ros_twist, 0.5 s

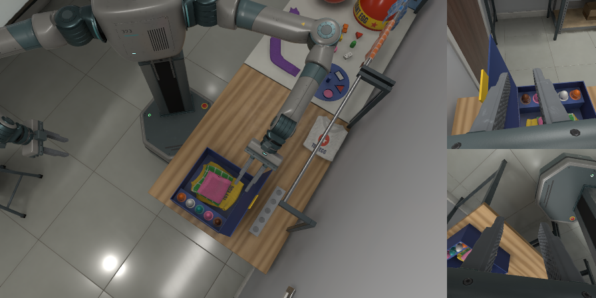R 420 -408 383, 0 34 -94, -100 1 0, 51. L 706 255 453, 54 -60 -59, -69 -72 9, 35. Base. Camera 907 132 1586, -29 7 -95, 18 98 1

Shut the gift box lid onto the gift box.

right_twist: {linear: {x: 0.000, y: 0.001, z: 0.000}, angular: {x: 0.00, y: 0.00, z: 0.00}}
right_gripper: {position: 0.051}
left_twist: {linear: {x: 0.050, y: 0.118, z: -0.018}, angular: {x: -0.16, y: 0.02, z: 0.00}}
left_gripper: {position: 0.032}
cmd_vel: {linear: {x: 0.000, y: 0.000}, angular: {z: 0.000}}
